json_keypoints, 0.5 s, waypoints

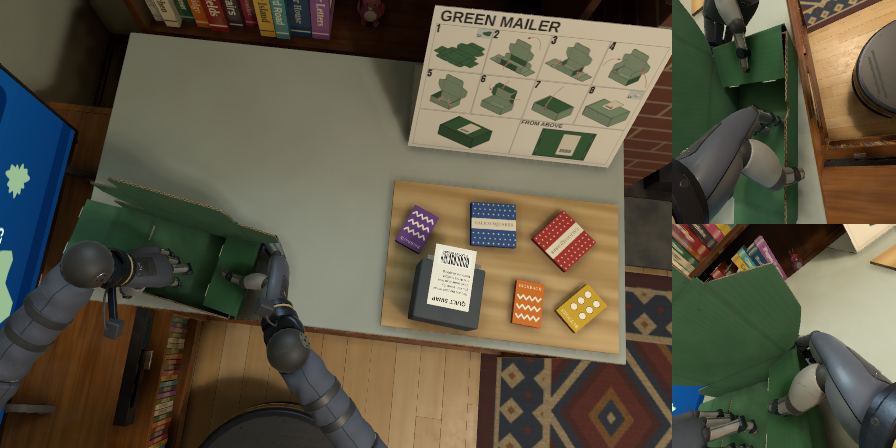R 591 80 224, 35 86 -38, 87 -44 -20, 76, tips 9 5 125, 21 96 125, 4 96 125, -11 96 122, -28 97 106. L 511 248 202, -16 40 -90, -37 82 43, 87, tips 20 -12 125, 21 -104 125, 3 -122 118, -12 -107 122, -28 -103 103. Base. Camera 431 -125 1214, 24 3 -97, 12 -99 0
{"right": {"points": [549.0, -23.2, 270.0, 548.5, 100.9, 233.8, 632.7, 58.2, 214.4], "thumb": [9.5, 4.6, 124.8], "index": [21.2, 95.9, 125.3], "middle": [3.9, 96.0, 125.5], "ring": [-11.5, 96.3, 121.6], "little": [-27.7, 97.3, 106.0]}, "left": {"points": [529.9, 200.6, 310.4, 490.8, 292.1, 224.6, 530.8, 204.2, 179.1], "thumb": [20.5, -11.5, 124.7], "index": [20.9, -104.2, 124.7], "middle": [3.0, -122.3, 117.8], "ring": [-12.5, -106.7, 121.9], "little": [-27.7, -102.7, 102.5]}, "base": [0.0, 0.0, 0.000]}

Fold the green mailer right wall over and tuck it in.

{"right": {"points": [550.3, -22.9, 261.6, 549.5, 101.3, 224.2, 635.0, 56.5, 203.8], "thumb": [9.5, 1.4, 124.9], "index": [21.2, 95.8, 125.3], "ring": [-14.3, 89.8, 122.4], "little": [-28.2, 97.1, 106.2]}, "left": {"points": [532.5, 199.4, 288.0, 488.1, 295.0, 210.3, 525.0, 212.2, 157.9], "thumb": [18.8, -13.7, 124.7], "index": [20.9, -104.4, 124.9], "middle": [5.5, -122.7, 121.1], "ring": [-12.4, -106.6, 121.9]}, "base": [-0.1, 0.0, 0.000]}
